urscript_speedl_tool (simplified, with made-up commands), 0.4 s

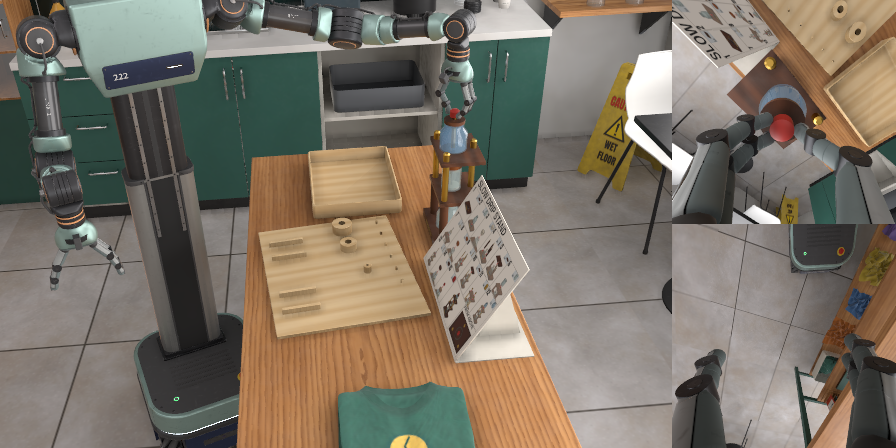R -615 994 1326, 0 100 0, 91 0 41, 126, tips 0 -75 146, 12 74 147, -12 74 147. L 291 834 1808, 0 100 0, -77 0 64, 21, tips 0 19 145, 12 -20 146, -12 -17 146. Base. Camera 1230, -2 55 83, 100 4 0

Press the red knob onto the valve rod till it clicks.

right: speedl(in_tool([0.000, 0.000, 0.000, 0.00, 0.00, 0.00]), a=5)
right: rq_move(0)
right: set_thumb([0.000, 0.000, 0.000])
right: set_index([0.000, 0.000, 0.000])
right: set_middle([0.000, 0.000, 0.000])
left: speedl(in_tool([0.010, -0.002, -0.073, 0.02, -0.01, 0.00]), a=5)
left: rq_move(116)
left: set_thumb([0.000, 0.057, 0.004])
left: set_index([0.000, -0.051, 0.004])
left: set_middle([0.000, -0.059, 0.004])
set_base([0.000, 0.000, 0.000])
